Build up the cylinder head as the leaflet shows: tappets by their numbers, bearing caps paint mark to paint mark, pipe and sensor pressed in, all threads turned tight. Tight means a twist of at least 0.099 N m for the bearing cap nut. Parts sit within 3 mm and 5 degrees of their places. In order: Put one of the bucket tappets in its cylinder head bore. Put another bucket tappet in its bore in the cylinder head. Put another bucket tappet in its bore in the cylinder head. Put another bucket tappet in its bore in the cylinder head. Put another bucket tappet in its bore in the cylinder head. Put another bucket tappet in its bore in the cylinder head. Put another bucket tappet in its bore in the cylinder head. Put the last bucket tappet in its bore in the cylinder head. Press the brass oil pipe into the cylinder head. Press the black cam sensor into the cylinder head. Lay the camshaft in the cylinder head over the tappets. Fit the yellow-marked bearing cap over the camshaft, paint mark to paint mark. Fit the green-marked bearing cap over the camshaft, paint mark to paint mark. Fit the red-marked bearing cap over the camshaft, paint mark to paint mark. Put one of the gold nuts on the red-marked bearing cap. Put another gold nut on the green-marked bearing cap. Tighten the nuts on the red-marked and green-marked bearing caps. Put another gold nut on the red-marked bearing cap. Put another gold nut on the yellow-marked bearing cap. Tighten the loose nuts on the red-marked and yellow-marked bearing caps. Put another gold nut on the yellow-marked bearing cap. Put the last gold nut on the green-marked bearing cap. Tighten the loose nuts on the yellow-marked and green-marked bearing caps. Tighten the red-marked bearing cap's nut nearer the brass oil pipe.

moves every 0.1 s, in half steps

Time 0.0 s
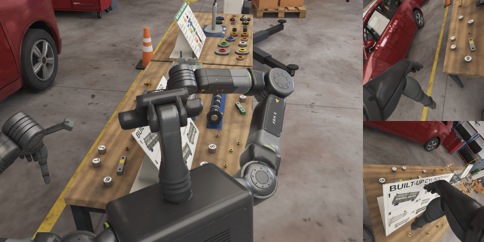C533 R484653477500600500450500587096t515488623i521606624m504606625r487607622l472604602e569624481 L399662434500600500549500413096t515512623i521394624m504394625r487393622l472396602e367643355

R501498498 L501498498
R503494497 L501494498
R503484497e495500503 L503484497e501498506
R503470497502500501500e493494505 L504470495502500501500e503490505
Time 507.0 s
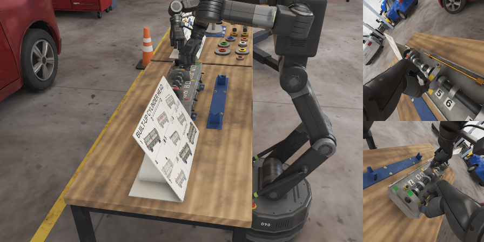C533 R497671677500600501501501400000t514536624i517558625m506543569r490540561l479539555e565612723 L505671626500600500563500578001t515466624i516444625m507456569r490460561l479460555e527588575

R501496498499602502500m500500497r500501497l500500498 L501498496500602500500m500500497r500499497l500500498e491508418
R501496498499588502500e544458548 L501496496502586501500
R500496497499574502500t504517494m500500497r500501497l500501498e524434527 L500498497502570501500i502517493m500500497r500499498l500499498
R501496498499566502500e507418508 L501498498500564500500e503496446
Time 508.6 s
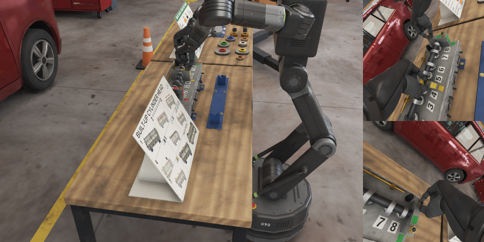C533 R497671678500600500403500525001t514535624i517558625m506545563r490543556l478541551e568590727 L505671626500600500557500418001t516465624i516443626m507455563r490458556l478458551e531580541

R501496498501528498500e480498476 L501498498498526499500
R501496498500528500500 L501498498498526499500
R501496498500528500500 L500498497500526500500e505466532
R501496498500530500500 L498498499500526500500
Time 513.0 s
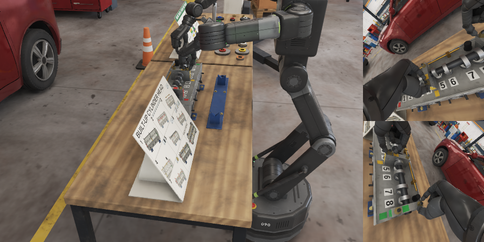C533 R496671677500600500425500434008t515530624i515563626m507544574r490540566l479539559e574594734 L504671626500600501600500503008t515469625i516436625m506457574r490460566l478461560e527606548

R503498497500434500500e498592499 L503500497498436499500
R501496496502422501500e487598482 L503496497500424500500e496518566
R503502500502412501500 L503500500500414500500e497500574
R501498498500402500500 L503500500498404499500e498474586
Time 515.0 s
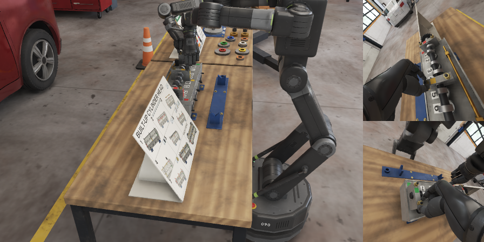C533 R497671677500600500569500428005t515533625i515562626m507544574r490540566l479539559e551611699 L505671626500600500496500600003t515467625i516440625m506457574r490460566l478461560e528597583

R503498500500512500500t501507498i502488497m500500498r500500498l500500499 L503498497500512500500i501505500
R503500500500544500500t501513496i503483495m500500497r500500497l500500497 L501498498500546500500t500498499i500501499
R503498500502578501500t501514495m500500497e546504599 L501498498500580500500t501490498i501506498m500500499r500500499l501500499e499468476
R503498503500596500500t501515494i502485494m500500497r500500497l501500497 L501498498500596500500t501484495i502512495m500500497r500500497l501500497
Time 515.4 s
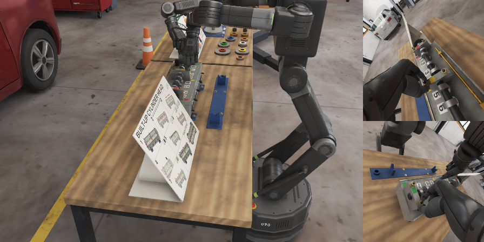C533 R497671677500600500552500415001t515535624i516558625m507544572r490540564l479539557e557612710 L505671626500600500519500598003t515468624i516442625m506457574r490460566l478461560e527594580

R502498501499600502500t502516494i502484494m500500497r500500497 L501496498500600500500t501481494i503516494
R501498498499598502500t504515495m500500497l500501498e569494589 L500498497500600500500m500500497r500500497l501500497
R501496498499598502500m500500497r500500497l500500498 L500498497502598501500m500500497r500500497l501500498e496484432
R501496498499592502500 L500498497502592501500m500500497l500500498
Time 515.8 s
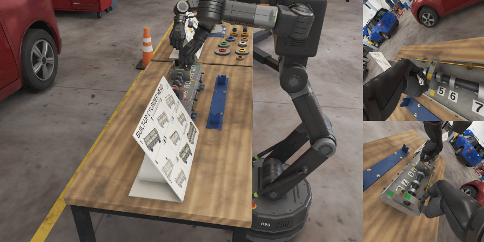C533 R497671677500600501474501404000t514535624i516558625m507544568r491540560l479540554e570610729 L505671626500600499585500552001t516466624i517443625m506457570r490460562l479461556e527588569

R501498498499584502500m500500497r499501497l500501498e535462539 L500498497500584500500m500500497r500500497l500500498
R501496498499576502500 L500498497500576500500
R503496500499568502500m500500497l500501498 L500498497501568498500m500500497r500499497l500499498
R504498498499560502500r500501498e505458507 L500498497501562498500
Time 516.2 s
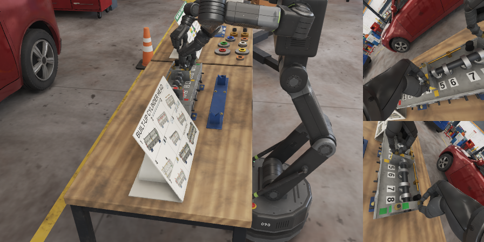C533 R497671677500600500426500433001t515535624i516557625m507544565r490541558l479541552e576602736 L505671626500600499600500497001t516466624i517443625m506456567r490460559l479460553e527585555

R504498498500560500500 L500498497502560501500m500500497r500499498l500499498
R503498497500564497500m500501499r500501499l500501499e502520501 L500498497502564501500e510488452
R503498497500568500500e503564500 L500498497501568498500
R503498500499570502500e499562494 L501498498501568498500m500499498r500499499l500499499e512494456
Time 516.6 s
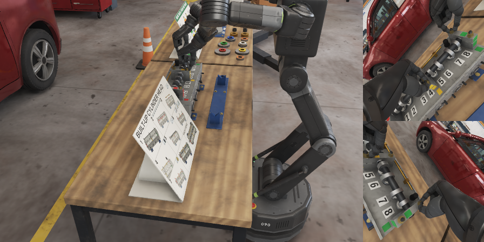C533 R497671677501600500406501467001t514535624i516557625m507545563r490542556l478542551e577604736 L505671626499600499590500456001t516466624i517443625m507456564r490459557l478459552e529583545

R503498500500566500500 L500498497501564498500e510506459
R503498497500552500500 L500498497501550498500e507510469
R503498497500526500500 L500498497502524501500r499498499
Rt505516494r500501500 L500496497502506501500
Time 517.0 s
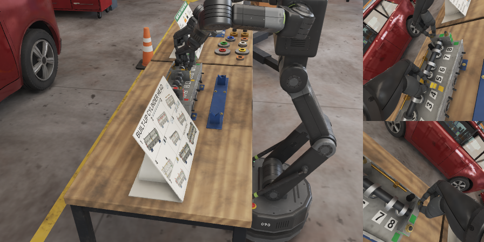C533 R497671677499600499400499508001t514535624i516557625m507545563r490542556l478542551e575608734 L505671626500600500564500423001t516465624i517442626m507455562r490458556l478458551e531584539

hold
hold
Rt503509497i502491497 Lt500491497i501509497
R501496498501498498500t500501500i500499500 L500496497500498500500t500499500i500501500
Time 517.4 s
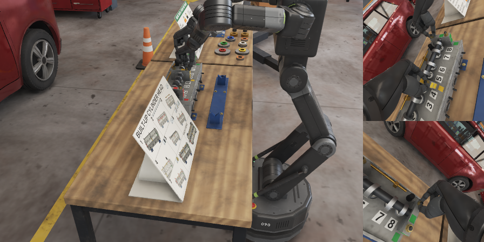C533 R497671677500600499400500509002t514535624i516557625m507545563r490543556l478542551e574608734 L505671626499600500564500423001t516465624i517442626m507455562r490457556l478458551e531584539

Rt500499500i500501500 L501496498500496500500t500501500i500499500
R503496497500494500500t499499500i499501500 L501498498500494500500t500501500i500498500
R503498497500480500500t500498500i500502500 L501498498500478500500t500501500i500498500
R501498498500466500500t500498500i500502500 L501498498500460500500t500502500i500498500
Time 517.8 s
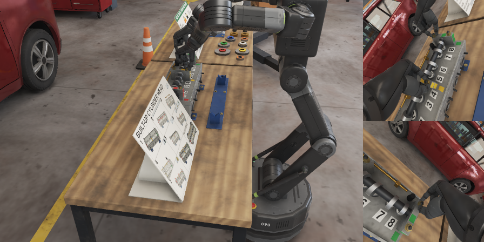C533 R497671677500600500400500501005t514533624i516560626m507545563r490543556l478542551e575608734 L504671626500600500570500428005t517468625i517440626m507455562r490457556l478458551e530585539

R502498501502466501500t501495500i500506499m500500502r500499502l500499501 L503498500500456500500t499505500i499495500m500500502r500501502l500501501e493514515
R502496501500472503500t501497500m500498506r500498506l501498505 L504498501500466500500m500501507r501503504l501502505
R502496501499484502500i499504500m500499504r500499504l500498504 L503496500500482500500t499502500i499496500m500501507r500501504l500501504
R501496498m499499506r500497504l501498504 L501498498500494500500i499499500m500500503r500502504l501502504
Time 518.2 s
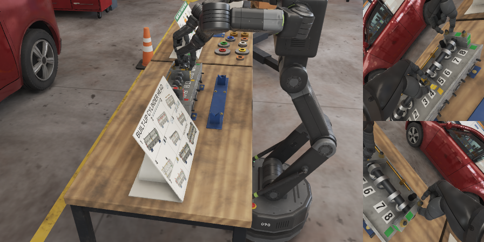C533 R497671677499600500402499482011t514529624i516565625m507544567r490541560l478540554e577608736 L504671626500600500585500447011t516472625i516436626m507456567r490459559l478460554e529588541

Rm499500505r500498503l501498503 Lm500500502r500501506l501502503
Rm500500505r500499503 Lm500500502l501501503
Ri500499500m500500502r500500502l500500502 Lr500499503
Rm500500502r500500502 Lm500500502r500500502l500500501
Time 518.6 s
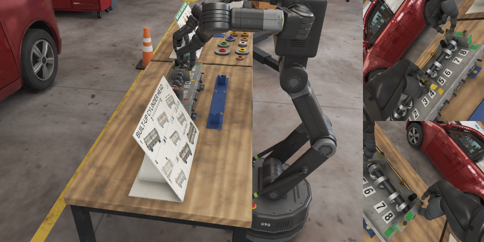C533 R497671677500600500402500481011t515529624i515566626m506543573r490539564l479538558e577608736 L504671626500600500586500448011t515472625i515435626m507457571r490460565l479461558e529588541

Rr500500502 L504498501m500500502l500500501
Rr500501501l500501501 Lm500500502l500500501
Rr500501501 L504498501m500500502
Lm499500502
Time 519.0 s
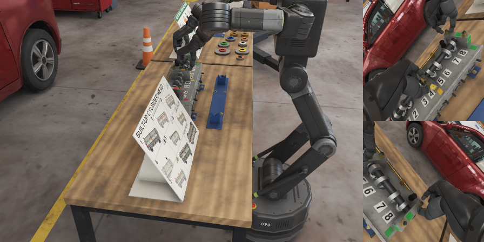C533 R497671677500600500402500481011t515529624i515566626m506543574r490540566l478539559e577608736 L505671626500600500585500448011t515472625i515435626m507457573r490460566l478461559e529588542

hold
hold
R501498498500502500500t500504500i500494500 L503498497500510500500t499494500i500507500
R503500500501506498500 L503498497500518500500
Rt501504500i501494500 L503498497500514500500t500494500i501507500
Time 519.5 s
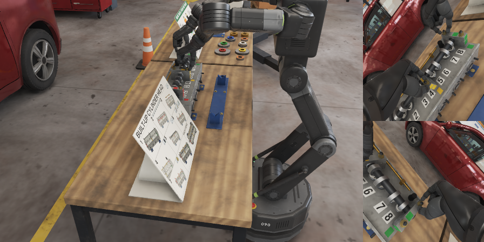C533 R497671677500600500401500483006t515531624i515561626m506543574r490540566l478539559e577608736 L505671626500600500582500443004t515468625i515440626m506457574r490460566l478461559e530588541

R501498498500502500500t501504500i501494500 L503498497500506500500t500494500i501507500
Ri501494500 Lt501495498i501507498
Ri500495498 L501500498500502500500t501487495i502515494m501500498r500499498l501499498
R503498500500502500500t501512496i502488495m500500498r500500498l500500499 Lt502479491i504523489m501500497r500500497
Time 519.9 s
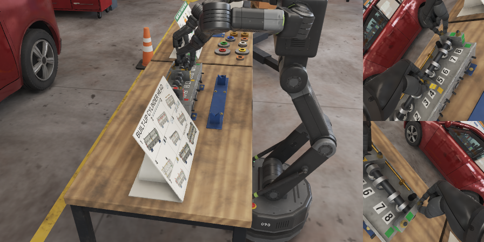C533 R497671677500600500401500484003t515533625i516558627m506543574r490540566l478539559e577608736 L505671626500600500580500440001t515466625i516441627m506457574r490460566l478461559e530587540

R504498498500506500500t502520492i504480491m500500497r500500497l501500497 L503498497500506500500t503477491i505524489m500500497r500500497l501499497
R504498498500530500500t502523491i504478490m500500497 L504498498500526500500t503476491i504524489m500500497r500500497
R503498497500552500500i503477489m500500497r500500497l501501497 L503498500500546500500m500500497r500500497l500500498
R503498497500562500500m500500497r500500497 L504498498500554500500m500500497r500500497l500500498e505484494
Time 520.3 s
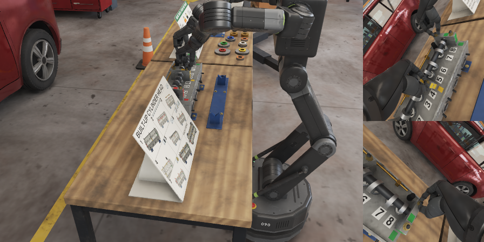C533 R497671677500600499400500505000t513535624i518556625m506543571r490540563l479540556e575609734 L505671626500600500568500427000t516465624i516443626m506456570r490460562l479460556e530586539

R503498497501562498500t505522492i502477490m500500497r500500497l500500498 L504498498501556498500m500500497r500500497l500500498e504494488
R503498500503560500500t508522491i503478490m500500497r500500497l500500498 L504498498501554498500e502498494
R504498501502556501500 L504498501500548500500t499478491m500500497r500499497l500499498e499512494
R504498501500554500500t510523491m500500497r500501497l500501498 L504498501500548500500e498548483
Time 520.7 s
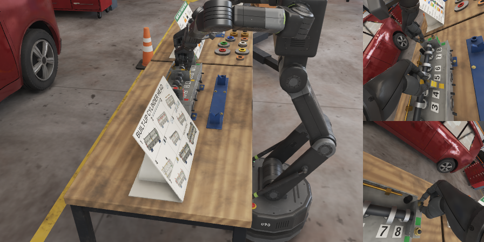C533 R497671677499600500412500547000t511535623i518556625m506543567r491540559l479540553e569611727 L504671626500600500535500407000t518464624i516442626m506456566r490460559l479460553e531585537

R504498501501560498500 L504498501500554500500t498478491m500500497l500499498e499578476
R504498498501562498500e464508453 L506498499502558501500m500499498r499499499
R504498498500560500500t511522491m500501498r499501499l500501499 L506498499502556501500
R504498501500552500500 L506498499500548500500
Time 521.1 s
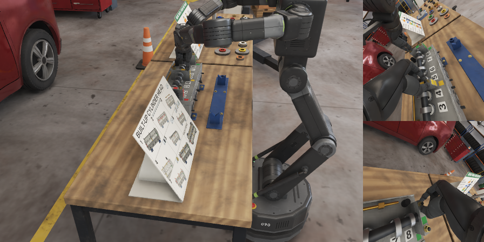C533 R497671677500600500436500577000t509535623i518556625m506543565r491541557l479541552e562613719 L504671626500600500501500400000t518464624i516442626m507456564r490459557l478459551e531599534

R506498499501530498500t514522491r499501499l500501499 L507498501500528500500t496478491m500499499r500499499l500499499
hold
Rt516522491m500501499r500502499
hold
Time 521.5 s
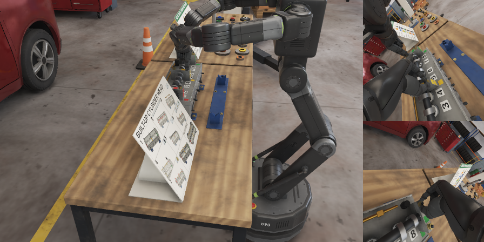C533 R497671677500600501451499587000t509536623i518555625m506545563r490542556l478542551e560614715 L505671626500600501485501401001t519464624i516442626m507454563r490458556l478458551e530602535

Rt511515495i501485494r500501500 Lt496486495i503517494
R506496499498498499500t502504499i500497499m500499501r500499500 Lt499497499i501504499
Rt500499500i500501500 L506496499t500501500i500499500
Ri499501500 Lt500501500i500499500
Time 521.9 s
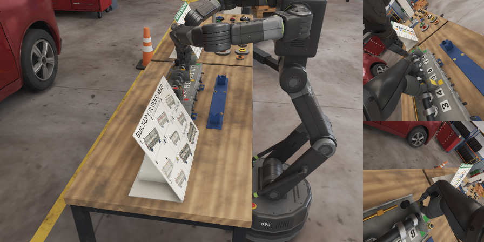C533 R497671677500600500451500587001t509535623i519557626m506545563r490543556l478542551e560614716 L505671626500600501485501401002t519465624i516441626m507454563r490458556l478458550e530602535

R503498500500500500500t500498500i499501499 Lt501502500i500499500
Rt500497500i500500499 L500498500i500499500
Rt501494500i499505499m500500503r500499502l500499501 Lt499506500i499494499m500500502r500501502l500501501
Rt504495501i499506500m500500506r500498506l501497503 Lt497505500m500502506r500503503l501502505
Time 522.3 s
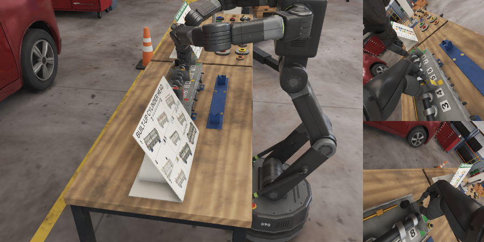C533 R497671677500600500451500587006t509531623i518561625m506544564r490542556l478542551e560614716 L505671626500600500484500401007t519468625i516438626m507455563r490458556l478458551e530602535

Rt505497501i497505500m500500506r500500505l500499504 Li500496499m500501504r500501506l500502504
Rm500500506r500500503l500499503 Lt497501500i500499500m500501506r500501504l501502505
R502496501500490500500m500500502r500500502 Lm500499504r500500503l501501504
R502496501500460500500t501500500i499499500m500500502r500500502l501499504 Lr500500502l501501504
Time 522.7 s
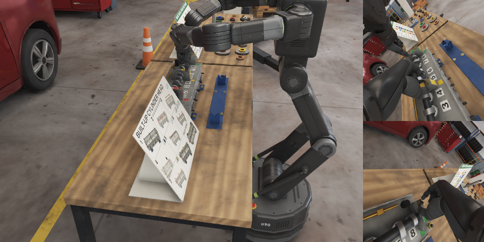C533 R497671677500600500450500587012t514528624i516566625m506544571r490541561l478540555e560614716 L505671626500600500484500401012t516472625i515434626m507456569r490460562l478461556e530602535

R502498501500432500500m500500502r500500502l501499504e532484549 Li500501500m500500502r500500502l500500502
R502498501499418502500r500500502 Lm499500502r500500502l500500502
R502496501499420502500m500500502r500500502 Lr500500502
R503498500499434502500r500500502l500500501e536488542 Lm500500502r500500502
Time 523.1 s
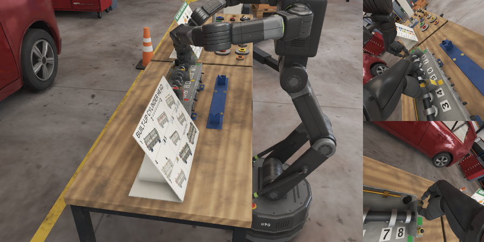C533 R497671677500600500412500547011t514528624i515565625m507544573r490541564l479539559e568611727 L505671626500600500484500401012t515472625i515434626m506456573r490460565l479461560e530602535

R503498500499452502500
R501496498500474500500r500499501 Lm500501501
hold
hold
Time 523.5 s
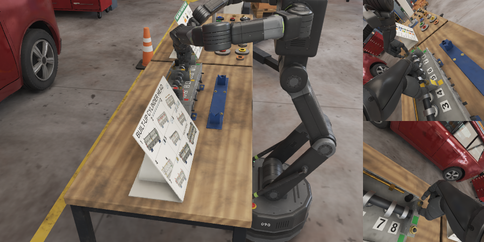C533 R497671677500600500403500526011t514528624i515565625m507544574r490540566l479539560e572610731 L505671626500600500484500401011t515472625i515435626m506456574r490460566l479461560e530602535

R503498500499500502500
R503498500
hold
R503498500500502500500t500503500i500496500
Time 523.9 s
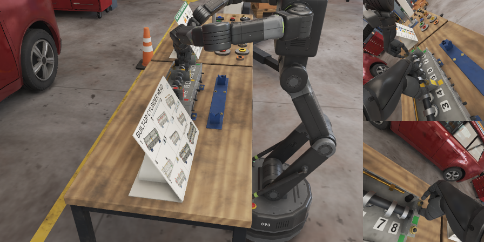C533 R497671677500600500403500526011t514528624i515565625m507544574r490540566l479539560e572610731 L505671626500600500484500401011t515472625i515435626m506457574r490460566l479461560e530602535

R502498501500506500500t501504500
R500498500500508500500i501495500
R501498498t500504500i500495500
Ri501495500
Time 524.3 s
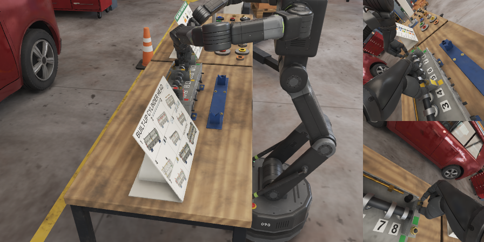C533 R497671677500600500404500530005t515532624i516560625m507544574r490540566l479539560e571610731 L505671626500600500484500401011t515472625i515435626m506457574r490460566l479461560e530602535

R503498500500502500500t500499500i501495500
Rt501504499i501494498
Rt501514496i502486495m500500497r500500498l500501498
R503500497500510500500t502522492i503480491r500500497l501500497
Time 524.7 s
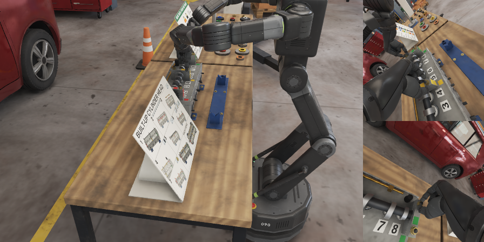C533 R497671678500600500405500530002t515533624i516557625m507544573r490540566l478539559e571610731 L505671626500600500484500401011t515472625i515435626m506457574r490460566l479461560e530602535

R504498498500536500500t502523491i504479490m500500497r500500497l501501497
R503498500500558500500t503523491i505478490m500500497r500500497l501501497
R503498500501570498500i504478490m500500497r500500497e459508452
R503498500501570498500m500500497r500500497l500500498
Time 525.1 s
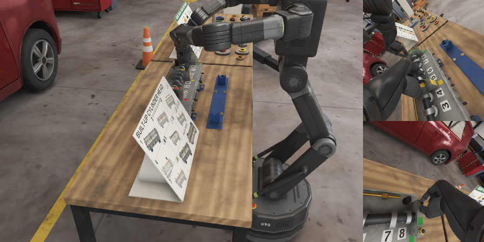C533 R497671677500600499422500563000t512535624i516556625m507544569r490540561l479540555e566612724 L505671626500600500485500401011t515472625i515435626m506457574r490460566l479461560e530602535

R503498500503566500500m500500497r500500497l500500498
R504498501500554500500t509522491m500500497l500500498
R504498501500530500500t510522492m500500497r500501497l500501498
hold
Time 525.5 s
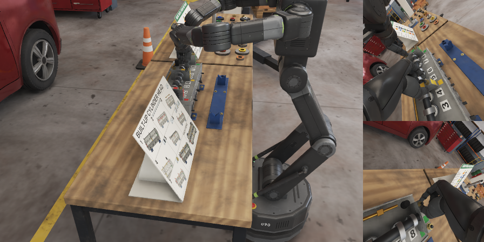C533 R497671677500600500451500587000t509536623i519556625m507544565r490540558l479540553e560615716 L505671626500600500484500401011t515472625i515435626m506457574r490460566l479461560e530602535

Rt512522492m500501498l500501498
Rt513522492m500501498r500501499
Rt508514496i500485494m500500499
Rt502504499i500496499m500499501l500500501
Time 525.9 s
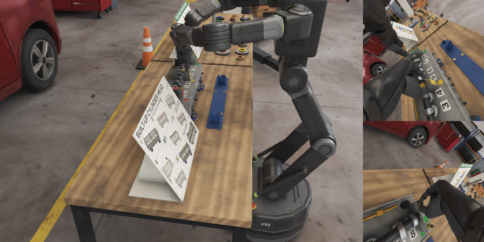C533 R497671677500600500451500587000t510535623i518556625m507545563r490541557l478541551e560615716 L505671626500600500484500401011t515472625i515435626m506457574r490460566l479461560e530602535

Rt499500500i500501500r500499501
Rt500499500i501501500
R503498500t500498500i500501500
R503498500500500500500t500498500i500501500
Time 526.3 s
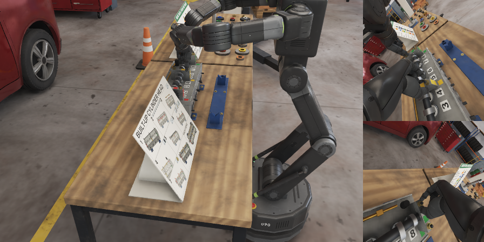C533 R497671677500600500451500587003t509533624i519559626m507544564r491540557l478541552e560615716 L505671626500600500484500401011t515472625i515435626m506457574r490460566l479461560e530602535

Rt502495500i499506499m500500503r500500502l500500501
Rt504496500i499507499m500500506r500500504l500500503
Rt504497501i497506500m500500506r500499504l501498505
R503492500t503498501i497502501m500500506r500500505l500499503 L503494500
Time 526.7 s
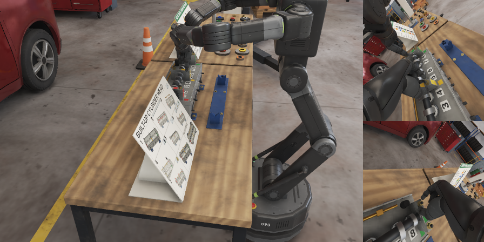C533 R497671677500600500451500587011t513529624i516566625m507544570r491540562l479540556e560615716 L505671626500600500484500401011t515472625i515435626m506457574r490460566l479461560e530602535

R502476501t502499500i498500500r500500504e496484499 L503478500
R507458501r499501503l500500502e499472507 L506460499
R526448500t501500500m500500501 L515448494
R547446499r500500501e511474522 L528442484
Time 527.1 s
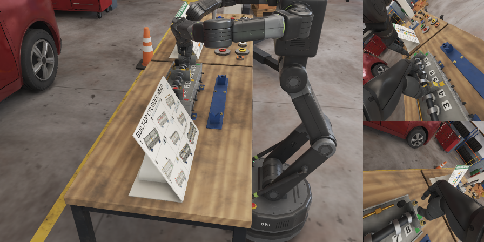C533 R500663677500600500451500587011t514528624i515565625m507544573r490540565l478540558e561610717 L507662625500600500484500401011t515472625i515435626m506457574r490460566l479461560e531598534

R570448500l501500501e518454532 L544438477
R582450500e519428533 L557436471
R588454499l500499501e520418526 L559442468
R590458500l500499501e522422520 L554452471
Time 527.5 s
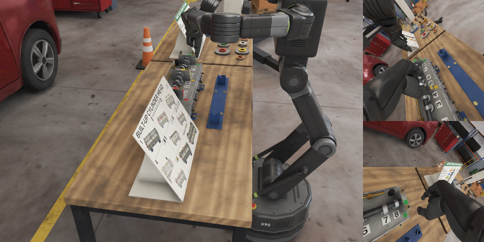C533 R518652677499600500451499587011t515528624i515565625m507543574r490540566l479539559e565597724 L518650619499600501485501401011t515472625i515435626m506457574r490460566l479461560e536590524

R585460499e525422517 L539462480
R577468500e524432512 L526480487
R558472501e519442505 L512486494
R538484500e513456500
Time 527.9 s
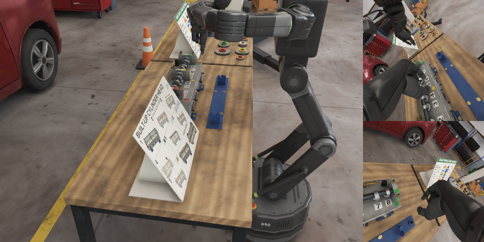C533 R532646677499600500451499587011t515528624i515565625m507543574r490540566l479539560e570583727 L522646617500600500485500401011t515472625i515435626m506457574r490460566l479461560e539587520

R520492501
hold
hold
hold
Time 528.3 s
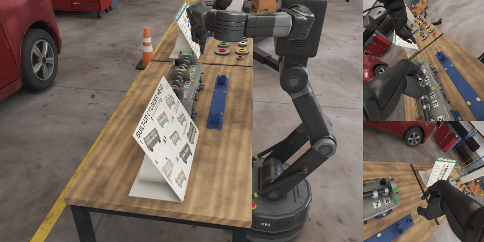C533 R533646677500600500451500587011t515528624i515565625m507543574r490540566l479539560e571580727 L522646617500600500485500401011t515472625i515435626m506457574r490460566l479461560e539588520

L486502486500494500500
L464506468500486500500
L443510449500480500500
L429512438500474500500
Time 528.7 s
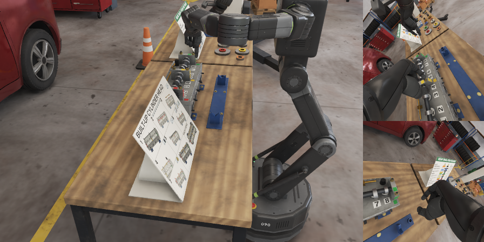C533 R533646677500600500451500587011t515528624i515565625m507543574r490540566l479539560e571580727 L513648609500600500496500400011t515472625i515435626m506457574r490460566l479461560e541590516

L420514433500472500500e519506474
L420516433500472500500
L422516434499470502500
L422518434499470502500
